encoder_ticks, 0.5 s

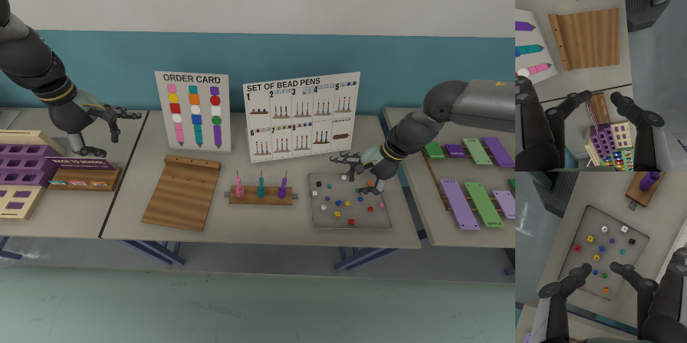R joints 101 58 -123 111 -59 7 109, 452 -286 167, -6 19 -98, 85 52 5, 27, tips 0 -23 145, 23 102 130, 0 21 146, -23 102 130. L joints 132 65 -127 117 -84 15 119, 446 376 334, 0 -1 -100, -95 30 0, 27, tips 0 23 144, 23 -100 131, 0 -22 146, -23 -102 129. Torso joints 852. Base. Head 2 59. Camera 123 3 763, 52 2 -86, 4 -100 0
3202,2711,644,3307,1371,2126,3283,27,0,-23,145,23,102,130,0,21,146,-23,102,130,3545,2792,600,3377,1097,2219,3407,27,0,23,144,23,-100,131,0,-22,146,-23,-102,129,852,0,0,2048,2071,2715

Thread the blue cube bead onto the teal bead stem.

3142,2685,637,3272,1410,2086,3271,27,0,-24,145,23,103,129,0,22,146,-23,103,129,3544,2791,600,3375,1098,2220,3407,27,0,23,144,23,-103,129,0,-22,146,-23,-102,129,852,0,0,2048,2070,2715
